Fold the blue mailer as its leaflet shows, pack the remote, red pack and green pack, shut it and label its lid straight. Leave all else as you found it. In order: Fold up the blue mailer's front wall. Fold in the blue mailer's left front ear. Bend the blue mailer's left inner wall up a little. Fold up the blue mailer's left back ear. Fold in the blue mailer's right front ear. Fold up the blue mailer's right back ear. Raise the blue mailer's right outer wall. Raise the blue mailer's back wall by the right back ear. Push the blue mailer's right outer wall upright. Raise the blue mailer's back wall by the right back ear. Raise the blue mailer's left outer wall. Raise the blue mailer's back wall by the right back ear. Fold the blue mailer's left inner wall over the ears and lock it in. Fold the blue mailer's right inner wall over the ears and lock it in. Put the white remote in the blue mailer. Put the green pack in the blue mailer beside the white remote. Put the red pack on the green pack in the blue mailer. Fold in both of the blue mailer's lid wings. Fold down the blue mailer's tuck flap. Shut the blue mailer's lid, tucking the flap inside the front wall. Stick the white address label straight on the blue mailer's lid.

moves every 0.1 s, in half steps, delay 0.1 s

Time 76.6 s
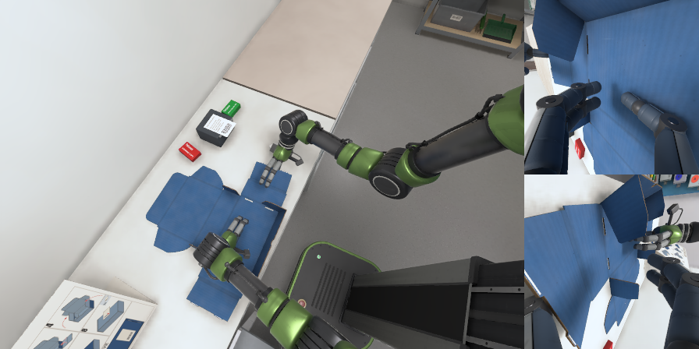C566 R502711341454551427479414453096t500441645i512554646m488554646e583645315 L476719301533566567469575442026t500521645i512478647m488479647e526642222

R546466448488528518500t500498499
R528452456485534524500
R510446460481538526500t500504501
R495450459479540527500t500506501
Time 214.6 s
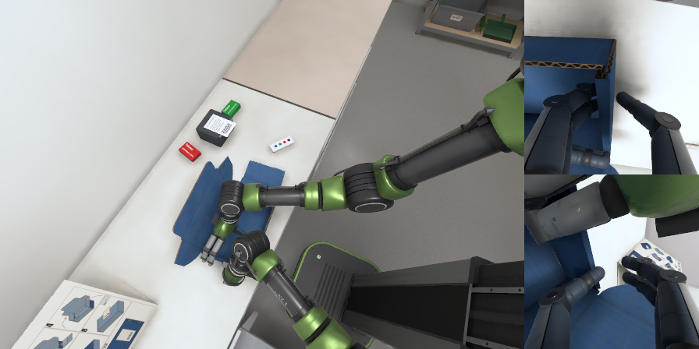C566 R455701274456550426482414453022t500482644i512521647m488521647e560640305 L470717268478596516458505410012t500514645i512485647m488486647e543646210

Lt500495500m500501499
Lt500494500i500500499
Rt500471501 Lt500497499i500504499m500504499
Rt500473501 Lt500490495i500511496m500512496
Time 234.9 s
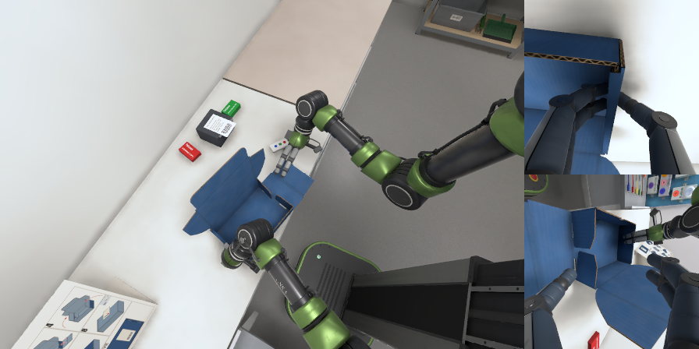C566 R514691344456550426479414454092t500444645i512553647m488553647e590646311 L470715278482597519437503422004t500511644i512490646m488490646e542646212

R493520576 L498500453500464500500
R495514556 L500498470499472502500
R497510539 L502498483497480501500
R497506521
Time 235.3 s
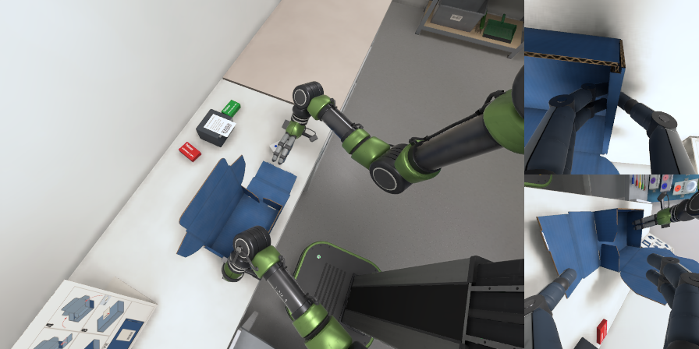C566 R512694357455549426479413455092t500444645i512553647m488553647e584645320 L470715270478596515454503411004t500511644i512490646m488490646e543646210

R500502509
L501498498500498500500
hold
hold
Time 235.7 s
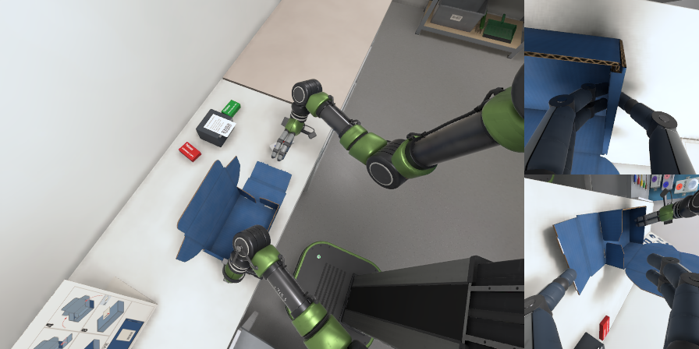C566 R512695360455550426479414454092t500444645i512553647m488553647e583644323 L470715269478597513458502409004t500511644i512490646m488490646e543646211

Lt500490496i500509497m500508497
Lt500501500i500501500m500501500
Lt500501500i500499500m500499500
L501500498t500502500i500497500m500497500
Lt500502500i500496500m500496500
Lt500508500i500490500m500492500
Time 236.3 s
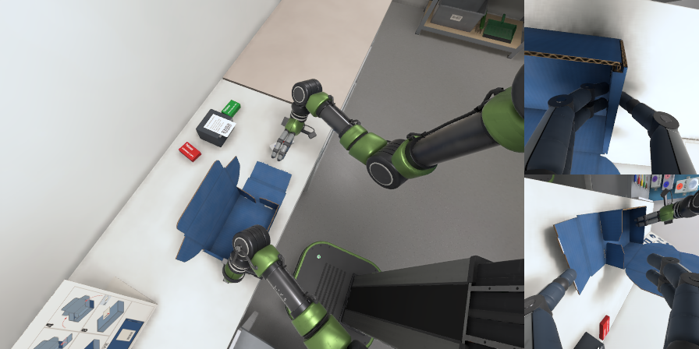C566 R512695360455550426479414454092t500444645i512553647m488553647e583644323 L470715269478597513458502409008t500514645i512488647m488488646e543646211

Lt500508500
hold
Li500498500m500497501
hold
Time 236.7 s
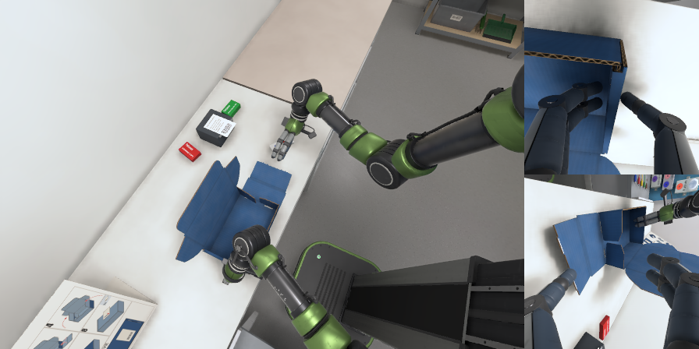C566 R512695360455550426479414454092t500444645i512553647m488553647e583644322 L470715269478597513458502409024t500521645i512479647m488481646e543646211

L501498498m500499500
hold
L501486498
L502470496
L503444495
L503420495
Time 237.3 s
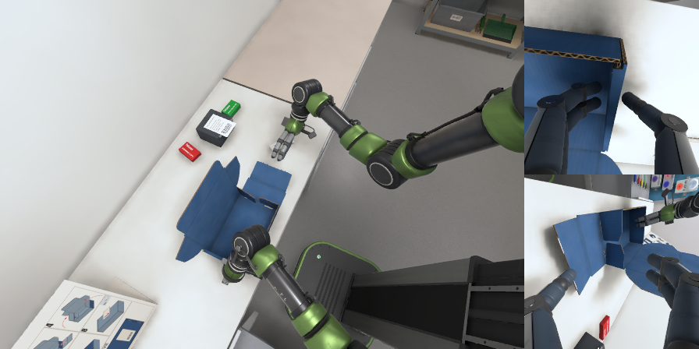C566 R512695360455550426479414454092t500444645i512553647m488553647e583644322 L470713269478597513458502409026t500522645i512479647m488479646e543646211

R502506496 L504406497
R506520494500502500500 L504406500
R507534492 L510420515506502494500
R507544490 L519442540513504484500
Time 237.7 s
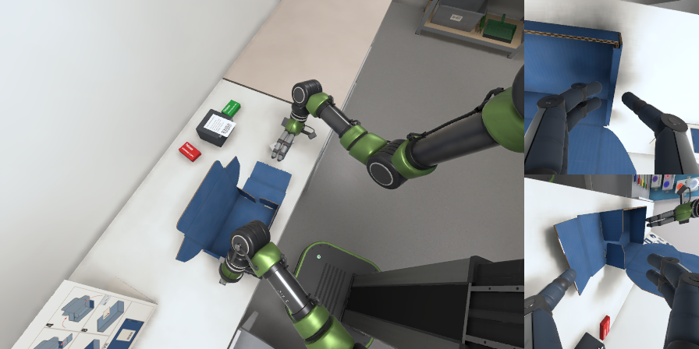C566 R512697360455550426479413454092t500444645i512553647m488553647e583644322 L470699269477597513458503409026t500522645i512479647m488479646e543647210

R507546490500502500500 L527470567522506476500
R507546490500504500500 L531500590526506469500
R506542489 L531528603530506466500
R502538488 L530552608530506466500
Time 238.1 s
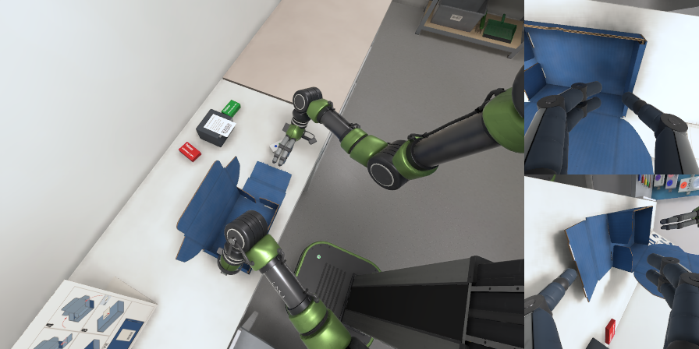C566 R513703359454550426479413455092t500444645i512553647m488553647e583644322 L474694278488597522457515411026t500522645i512479647m488479646e541646213

R500532487 L525566596531508464500
R499528486 L517576578531508464500
R498522487 L511566551527506471500
L506544526
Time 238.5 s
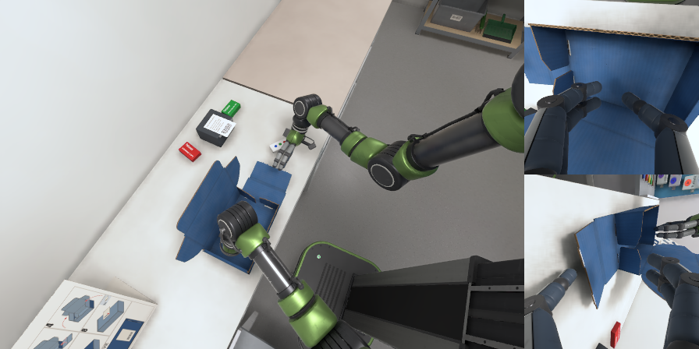C566 R513709357453550427478413455092t500444645i512553647m488553647e583644321 L478703294507593537458537417026t500522645i512479647m488479646e535645220

L503520511509500491500
hold
L501500498
R501500498
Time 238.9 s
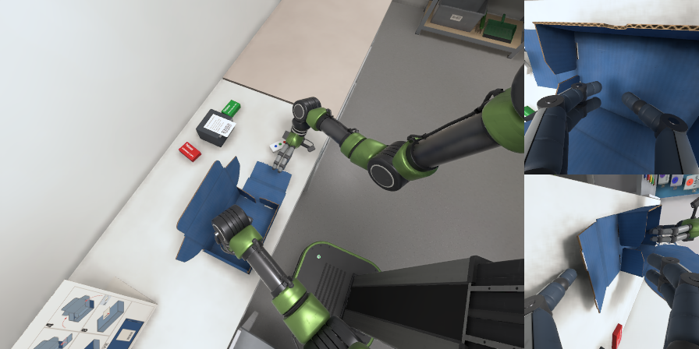C566 R513711356453550427478413455092t500444645i512553647m488553647e583644321 L479709298515589544461546420026t500522645i512479647m488479646e533644222

hold
L499512497506502494500
L497534496513504484500
L497552494518504480500
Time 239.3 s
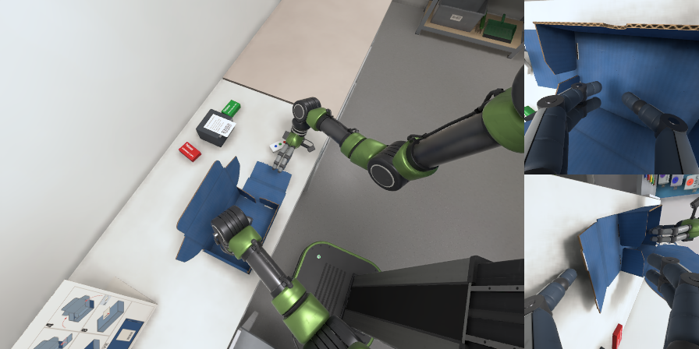C566 R513711356453550427478413455092t500444645i512553647m488553647e583644321 L479710298517588545461548421026t500522645i512479647m488479646e533644222

L498558495
R496498486 L500556496
R486500467 L502550496
R471500457497498501500 L502538496
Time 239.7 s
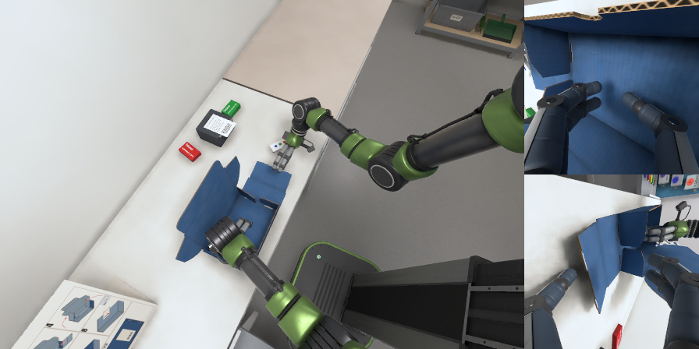C566 R512711356453550427478413455092t500444645i512553647m488553647e583644321 L479719298524583550464556425026t500522645i512479647m488479646e530643222

R454500459500500500500 Lt500501501
R438500471
R427500483502502501500 Lt500509504
R434500487 L503510499t500511504
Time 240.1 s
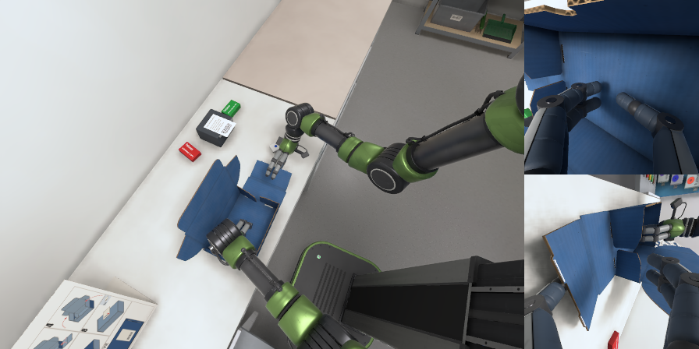C566 R505711350454550427478413455092t500444645i512553647m488553647e582644320 L478721297524583551464556425018t500514642i512479647m488479646e530643223

R455498482502500501500 Lt500513505
R487498470 Lt500515505
R518498458500500500500 Lt500517505
R541498445499502502500 Lt500519505
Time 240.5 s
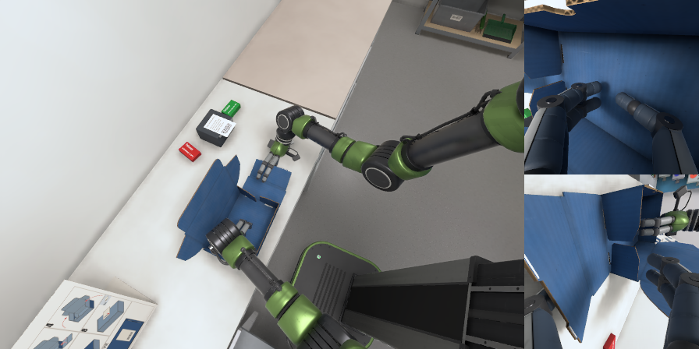C566 R498711347453550427478414454092t500444645i512553647m488553647e578644321 L478721297524583550464556425018t500514643i512479647m488479646e530643223

R555498441498506504500t500501501 Lt500521506
R557490442496512507500 Lt500522506
R551474448492520514500 Lt500523506
R536458454490528519500 Lt500524505
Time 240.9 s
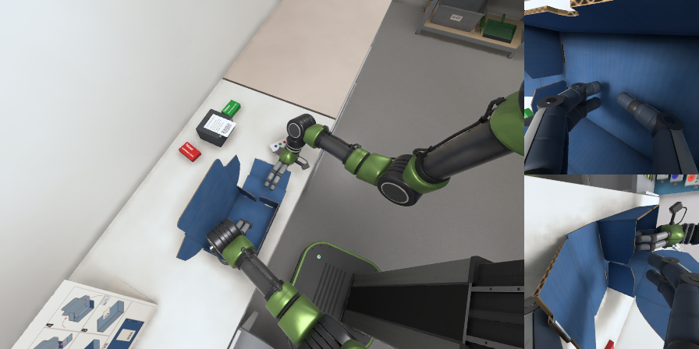C566 R506711338449548429478413456092t500444646i512553647m488553647e587646312 L478721298524583551464556425019t500516644i512479647m488479646e530643223

R520450459487534525500 Lt500525505
R508448461484536525500 Lt500527505
R495452459481538526500 Lt500528505
R486458454479536525500 Lt500529505
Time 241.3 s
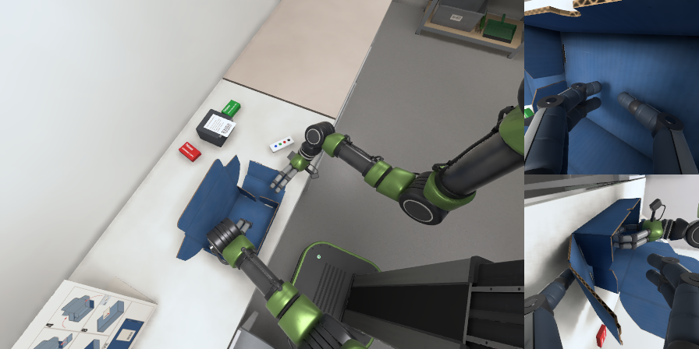C566 R509703332432536436483408466093t500444646i512554647m488553647e599647300 L478721298524583551464556425020t500517644i512479647m488479646e529643223

R481464447478536524500t500502500 Lt500530505
R481474451481528519500 Lt500531504
R487484466 Lt500531504
Lt500532504
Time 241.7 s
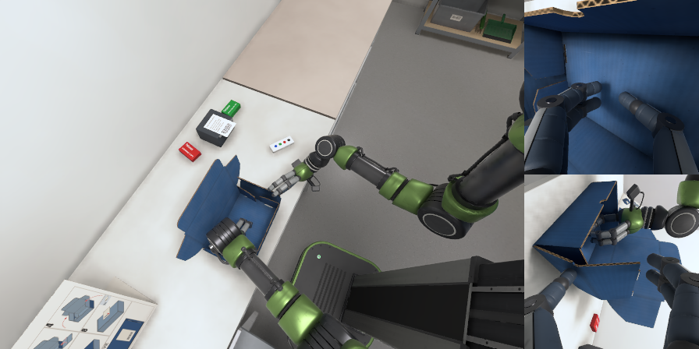C566 R507698325418521447489403478093t500444646i512554647m488553647e607645292 L478720298524583551464556425022t500518645i512479647m488479646e529643223

R495498493498504504500t500502500 Lt500532504
hold
Rt500502500 Lt500533503
Lt500533503
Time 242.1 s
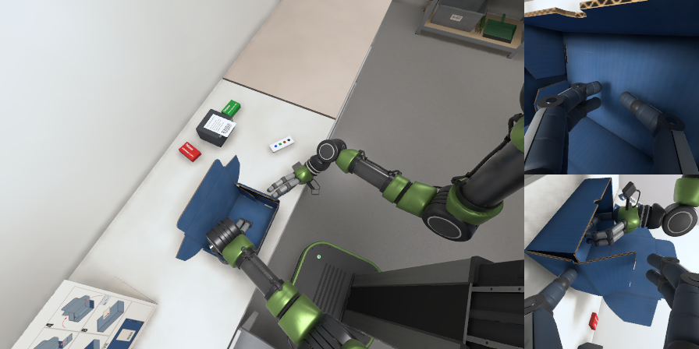C566 R506697324416519449490403480092t500444645i512554647m488553647e609645290 L478720298524583551464556425023t500519645i512479647m488479646e529643223

Rt500502500 Lt500534503
Rt500509500i500493500m500493500
R498504499497498501500t500512500i500489500m500489500 Lt500534503
R499506502495498502500t500513500i500489499m500489499
R498508504t500512500i500489499m500489499
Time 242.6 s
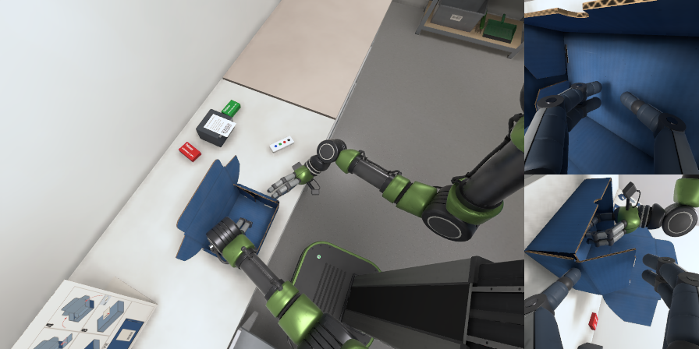C566 R506697324417518448491402481074t500454645i512544647m488544647e609645290 L478720298524583551464556425024t500520645i512479647m488479646e529643223

R498510504495500502500t500512500i500488500m500488500 Lt500534502
R498510504495500502500t500512500i500488500m500488500 Lt500535502
R499510502495500502500t500512500i500488500m500488500
R499510502495498502500t500512500i500488500m500488500
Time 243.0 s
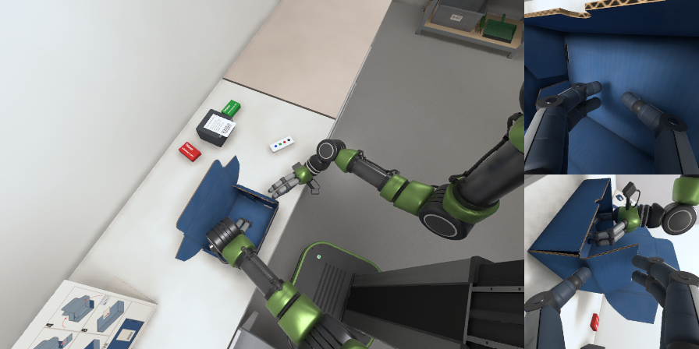C566 R506699324416516447492402483050t500465645i512532646m488532647e608645291 L478720298524583551464556425026t500522645i512479647m488479646e529643223

R499510502495498502500t500512500i500489500m500489500
R498510504t500502499i500500499m500500499 Lt500533503
R498510504t500507498i500495499m500495499
R498510504497500501500t500507498i500495499m500494499 Lt500532503
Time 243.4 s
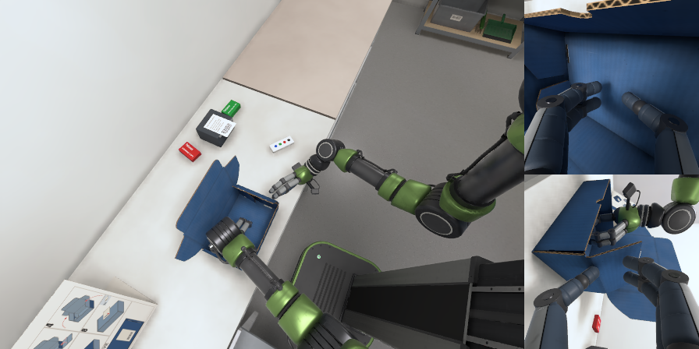C566 R507700325417514446493401486032t500475645i512524646m488523646e606645292 L478720298523583551464556425026t500522645i512479647m488479646e529643223

R499510502496500500500t500508498i500493499m500493499
R497510501t500506499i500495499m500495499
R497508501496498500500t500506499i500495499m500496499
R499510502t500506499i500495499m500496499
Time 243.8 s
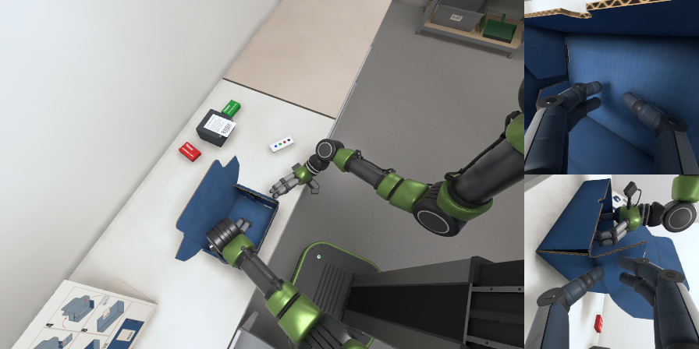C566 R507702326417512446493401487017t500483643i512517645m488517645e605646293 L478720298523583551464556425026t500522645i512479647m488479646e529643223

R498510504497498501500t500506498i500495499m500495499 Lt500531503
R498510504t500494503i500505502m500504502
R499508502t500491504
R499510502498500499500t500489504
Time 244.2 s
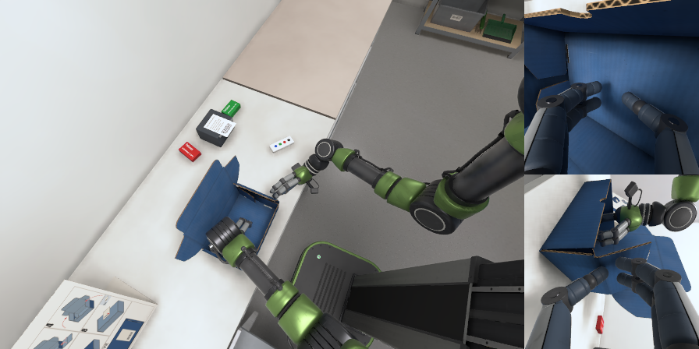C566 R507703326417511445494401489013t500485643i512515645m488515645e604646294 L478720298523583551464556425026t500522645i512479647m488479646e529643223

R497510501t500492503
R497512501
R497508501501496498500t500496501m500501500 Lt500530503
R497506501506494497500
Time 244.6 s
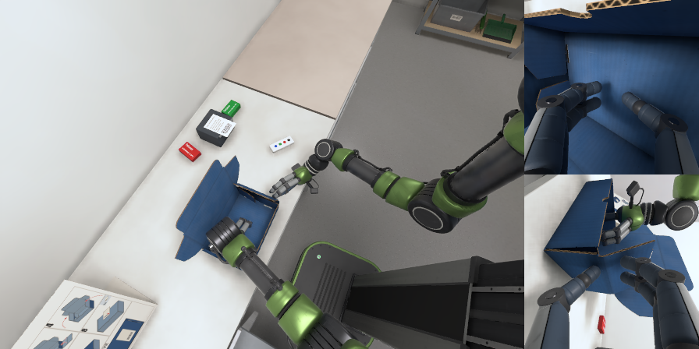C566 R507704327417511445494401490027t500476647i512520647m488518646e603646295 L478720298523583551464556425026t500522645i512479647m488479646e529643223

R496504498515490492500t500502499i500499500
R494500494526486485500t500504498
R492498493534484480500t500504499
R493498492539484478500t500503499i500498500
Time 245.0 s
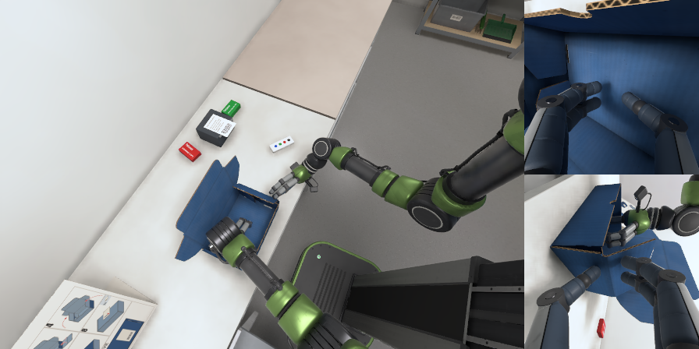C566 R507705326421520442490402481026t500477646i512521647m488519646e603646296 L478720298523583551464556425026t500522645i512479647m488479646e529643223

R493498492540486476500 Lt500529503
R491498491543488475500i500497499
R490498490544490474500
R488500489544492474500
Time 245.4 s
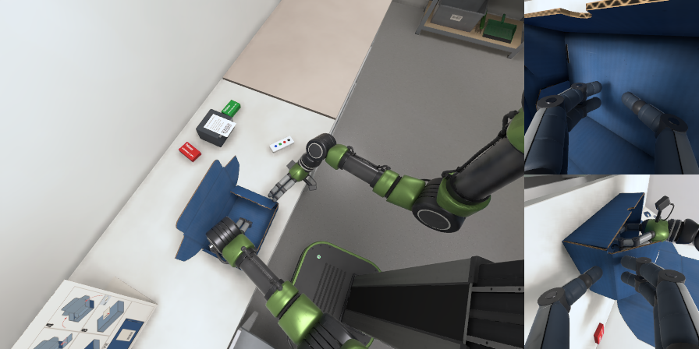C566 R506705325430542443480411459024t500479645i512521647m488519646e605646296 L478720298523583551464556425026t500522645i512479647m488479646e529643223

R486502488543494475500i500496499 Lt500529504
R486504488545496476500
R484506487545498476500 Lt500528504
R483510489545498476500i500495500
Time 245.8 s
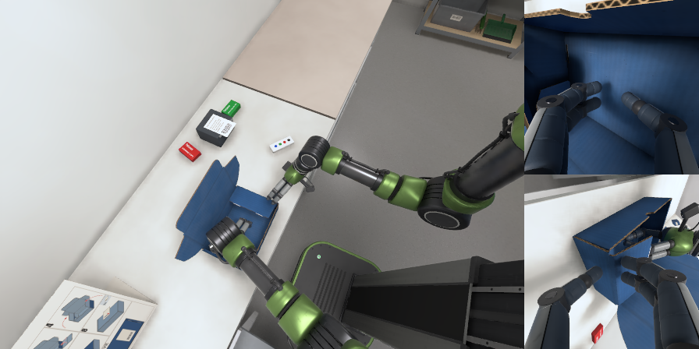C566 R505706324439563453471426439024t500479645i512520646m488519646e607646297 L478720298523583551464556425025t500522645i512479647m488479646e529643223

R481514490545500476500
R479518489546500477500
R481516492539500483500
R487512495526500489500 Lt500529503
